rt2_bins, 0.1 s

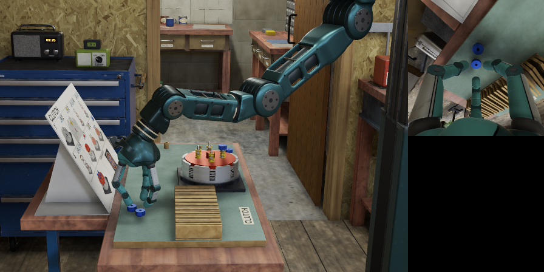R 608 323 59, 0 0 -100, -95 -30 0, 34, tips 0 -25 152, 22 13 152, -22 13 152. Base. Camera 440 1655 597, 1 -96 -27, -100 -2 2

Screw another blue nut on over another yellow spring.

0 128 128 122 128 128 128 197 128 129 128 128 128 128 128 128 128 128 128 128
